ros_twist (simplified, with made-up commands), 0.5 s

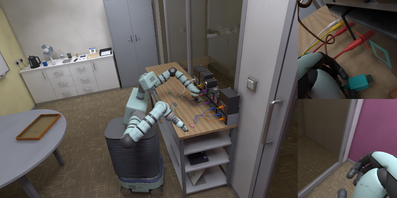R 472 -403 242, 46 24 -85, 47 -88 0, 13, tips 14 21 90, 14 57 91, 5 37 62. L 618 311 5, 27 8 -96, 27 -96 0, 13, tips 14 -22 91, 14 -57 91, 5 -36 63. Base. Camera 451 -1340 1013, -17 86 -49, 98 11 -13

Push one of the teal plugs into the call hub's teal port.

right_twist: {linear: {x: -0.001, y: 0.000, z: 0.000}, angular: {x: 0.00, y: 0.00, z: 0.00}}
right_gripper: {position: 0.013}
right_thumb: {thumb_x: 0.000, thumb_y: 0.000, thumb_z: 0.000}
right_index: {index_x: 0.000, index_y: 0.000, index_z: 0.000}
right_middle: {middle_x: 0.000, middle_y: 0.000, middle_z: 0.000}
left_twist: {linear: {x: -0.011, y: 0.000, z: -0.001}, angular: {x: 0.00, y: 0.00, z: -0.45}}
left_gripper: {position: 0.012}
left_thumb: {thumb_x: 0.000, thumb_y: 0.000, thumb_z: 0.000}
left_index: {index_x: 0.000, index_y: 0.000, index_z: 0.000}
left_middle: {middle_x: 0.000, middle_y: 0.000, middle_z: 0.000}
cmd_vel: {linear: {x: 0.000, y: 0.000}, angular: {z: 0.000}}
